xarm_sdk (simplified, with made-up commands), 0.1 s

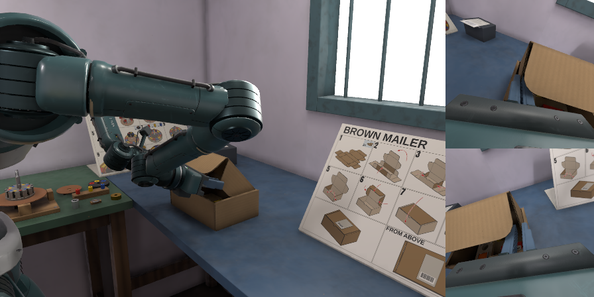R 483 -102 125, 93 -4 -37, -6 -100 -6, 11. L 502 96 118, 93 4 -36, 6 -100 6, 2. Base. Camera -71 -804 451, 61 75 -25, 77 -64 -2
right.set_servo_cartesian([482.7, -101.8, 124.7, -170.9, -67.7, -12.0])
right.set_gripper_position(86)
left.set_servo_cartesian([501.9, 96.4, 118.1, 170.6, -68.9, 12.3])
left.set_gripper_position(15)
base.move(0.0, 0.0, 0.0)

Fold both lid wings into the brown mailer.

right.set_servo_cartesian([466.5, -121.2, 149.7, -172.5, -64.1, -8.5])
right.set_gripper_position(0)
left.set_servo_cartesian([502.6, 97.5, 116.6, 172.5, -68.9, 11.2])
left.set_gripper_position(0)
